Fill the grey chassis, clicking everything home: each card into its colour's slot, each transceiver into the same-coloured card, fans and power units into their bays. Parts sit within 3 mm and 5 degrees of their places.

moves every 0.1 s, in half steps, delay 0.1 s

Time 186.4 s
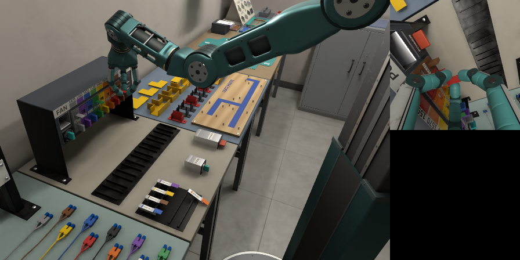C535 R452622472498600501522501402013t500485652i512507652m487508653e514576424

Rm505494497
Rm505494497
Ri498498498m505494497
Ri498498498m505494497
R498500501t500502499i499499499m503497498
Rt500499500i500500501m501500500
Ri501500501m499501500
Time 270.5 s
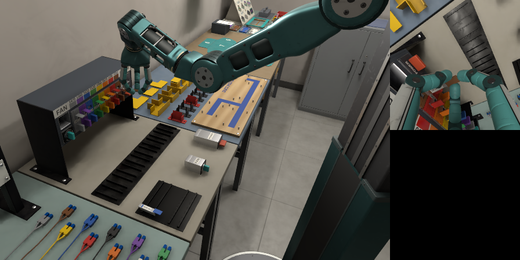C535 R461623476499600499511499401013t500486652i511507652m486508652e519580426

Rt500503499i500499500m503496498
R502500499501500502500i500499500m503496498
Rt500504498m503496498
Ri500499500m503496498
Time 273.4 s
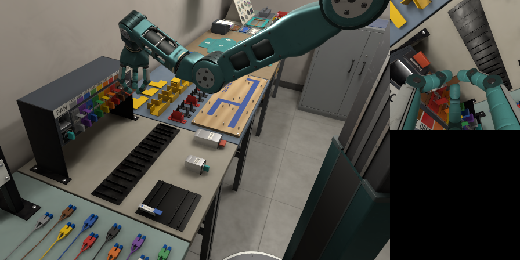C535 R459623477494600500511501401013t500486652i512507652m486508652e519581426

Rm504496498
Rm504496498
R500498500m504496498
Rm504496498
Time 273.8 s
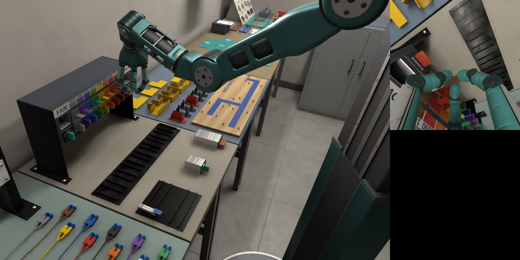C535 R458623477494600500511501401013t500486652i512507652m486508652e519580426

Rm504496498
Rm504496498
R500498500501500502500m504496498
R498496501503498503500m504496498
R494496502m504496498
R491500503m504496498
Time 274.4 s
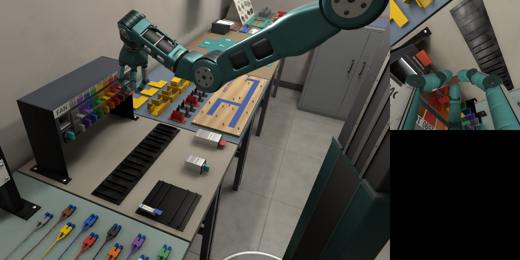C535 R458622477493600501511502401013t500486652i512507652m486508652e519580426

R485502506m504496498
R483502506m504496498
R489500504m504496498
R496498501501500502500m504496497
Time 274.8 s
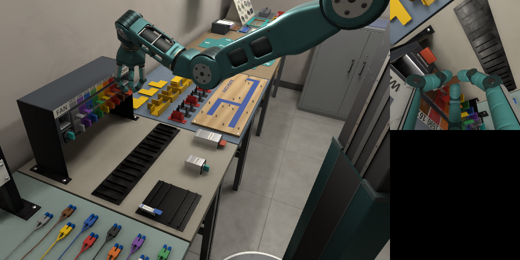C535 R455623478493600502512502401013t500486652i512507652m486508652e517578427

Rm504496497
Rm504496498
Rt500502499m503497499
Rt500501500i499500500m501499500
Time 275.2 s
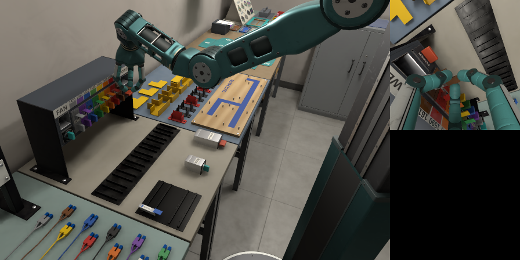C535 R455622479492600502512503401013t500486652i512507652m486508652e517578427

Rt500499500i501500500m499500500
Rt500499500i501501500
Rt500498500i502501500m498501500
Rt500497500i503502500m498501500
Rm498501500
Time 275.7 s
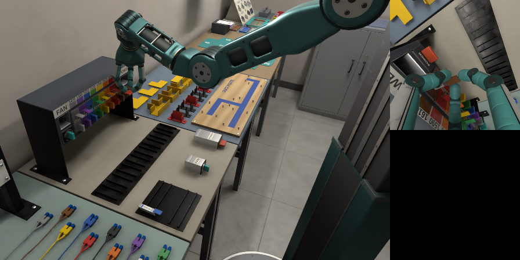C535 R455622479492600502512503401017t500484653i513508653m484509653e517578427

Rt500498500i503502500
R502502499500502500500i502501500m501500500
R509502495504508505500
R519502489509514512500
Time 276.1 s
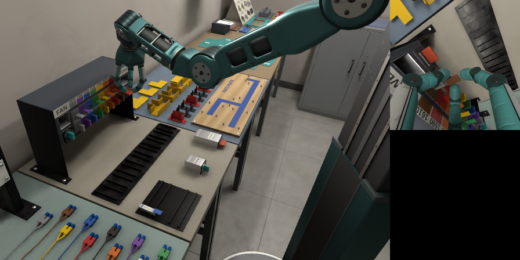C535 R455623479492600502511503401022t500481653i516510652m483510653e517578427

R528504483513518519500
R531504480515522522500
R530506484515526522500m499500500
R528506494517526522500
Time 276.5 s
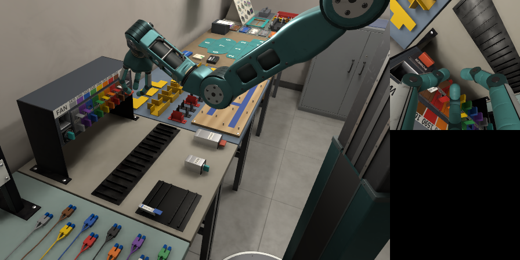C535 R460623475479597514495513401022t500481653i517510653m484509653e525588420

R523508504517526522500
R514510510515524522500
R504508511511518517500
R498506511508512510500
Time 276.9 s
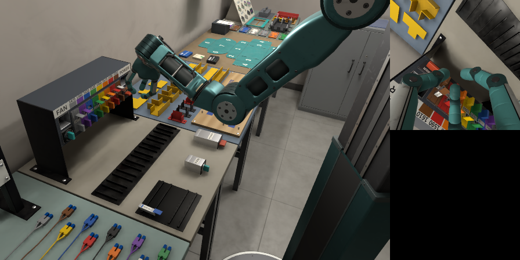C535 R464625477468590529475522406022t500481653i517510653m483510653e533596414

R486502509
R477502508
R469500509
R466500511500500500500
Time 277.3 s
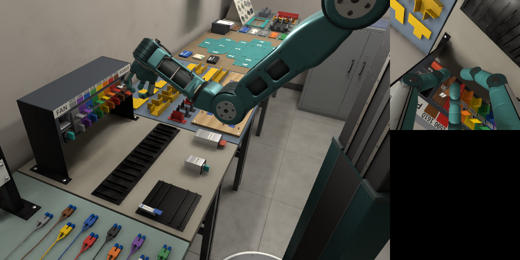C535 R461625479467589533471523407018t500481653i517510653m488507650e532596414

R462500512m492505504
R460502513m488507506
R460504513m485509508
R462504512m482511509
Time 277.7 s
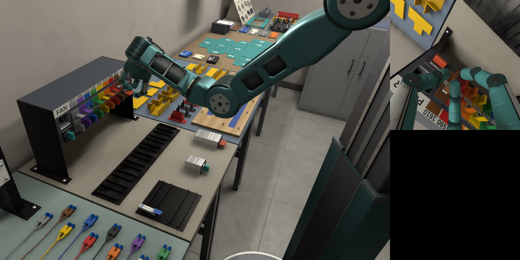C535 R456624480467588533471523407014t500481653i517510653m494503647e527592416

R471506509m481511508
Rm477513510
Rm473515510
R481506507m471517511
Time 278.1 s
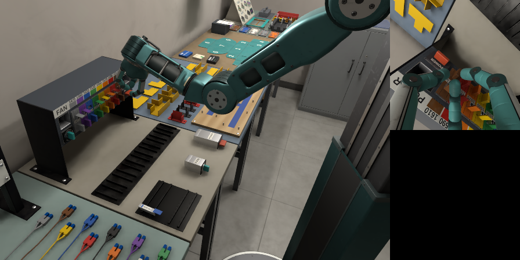C535 R454624480467589533471523407013t500481653i517510653m495503647e525590417

R485506506m469518511
R504506499m466519511
R527506486m465520510
R552508468m467519508
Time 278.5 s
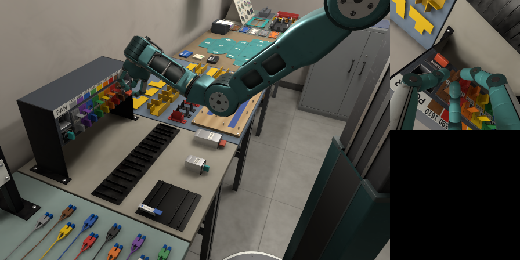C535 R457624480467588533470524407020t500481653i517510653m485508652e526591416

R567510450497498497500m476514504
R566514431495496493500m505497499
R552518415494494489500m520488496
R534526406491492486500m522487495
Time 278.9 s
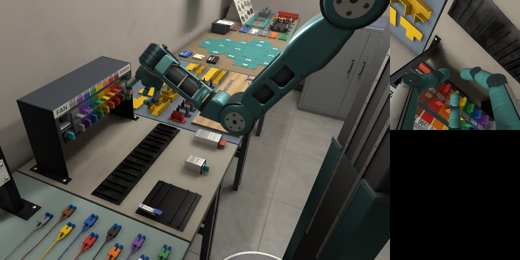C535 R468627468468590530473522406036t500481653i517510653m465520658e538600409

R520530405487492483500m514492496
R513532403487492483500
R511532402490492485500
R513530401490492485500
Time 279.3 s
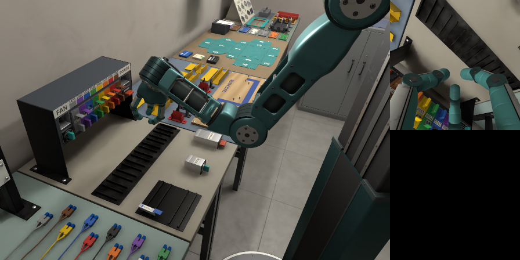C535 R473633447476595522481517403023t500481653i517510653m482510653e543604402

R515530403488490485500
R515530403488490485500
R515530403488492485500
R513530403487492483500
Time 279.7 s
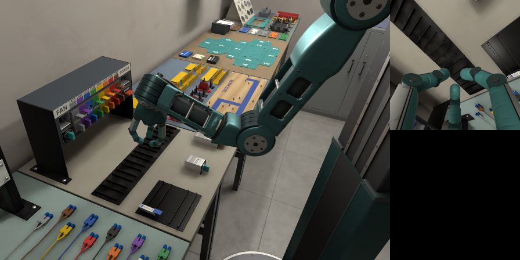C535 R476639426485598514488512401022t500481653i517510653m483510653e545605396

R513532403487490483500
R513530403488490485500
R515530403488492485500
R514528405488492485500
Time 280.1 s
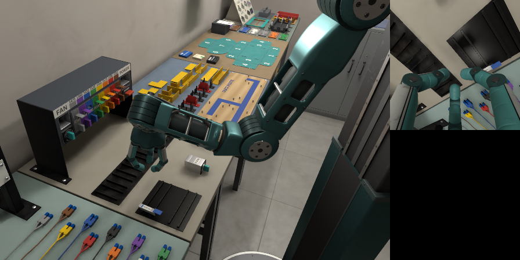C535 R479646406496600505496505400022t500481653i517510653m483510653e545605391

R512528410489492487500
R509522426491494488500
R507516444492496490500
R503510469496496495500
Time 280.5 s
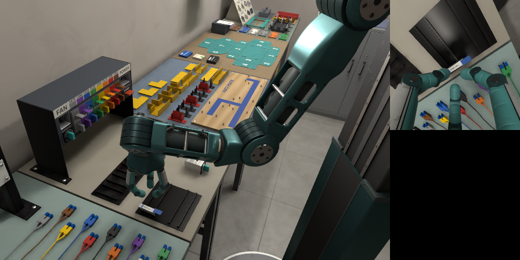C535 R482651388505600499501499400022t500481653i517510653m483510653e543604386

hold
hold
hold
hold
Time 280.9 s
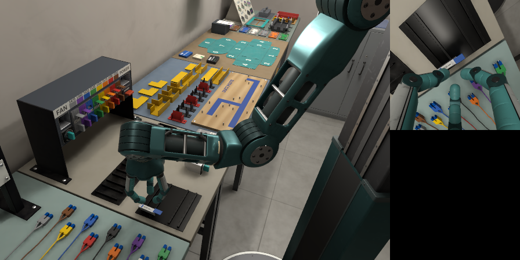C535 R482652385506600498502497400022t500481653i517510653m483510653e542604384

R524524495500504500500
R543546490500508500500
R536552493
R514544497498502501500
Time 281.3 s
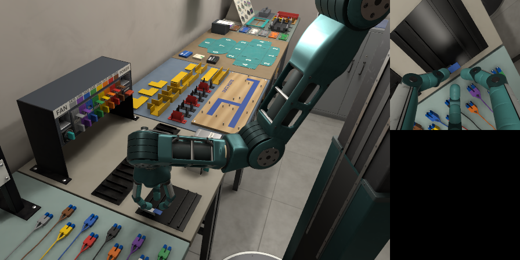C535 R488658384506600497499498400022t500481653i517510653m483510653e546605385

R500538500
R498534501
R498520501
R500506500
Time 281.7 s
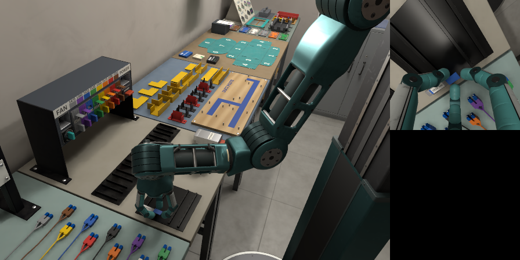C535 R488666384506600497498497400022t500481653i517510653m483510653e548606385

hold
R502500499
Rt500504500i497499500m504498500
Rt500506500i496497500m505497500
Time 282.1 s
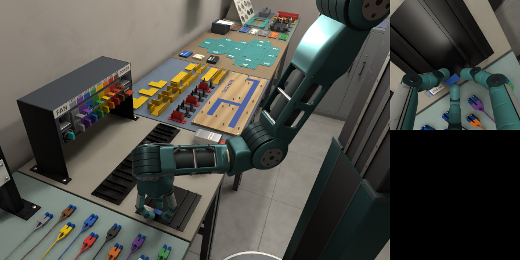C535 R488666384506600497498497400022t500481653i517510653m483510653e548606385

Rt500506500m506497500
Rt500501499i495497500m501499499
Rt500500499i498499500
Rt500506497i496498497m507496496
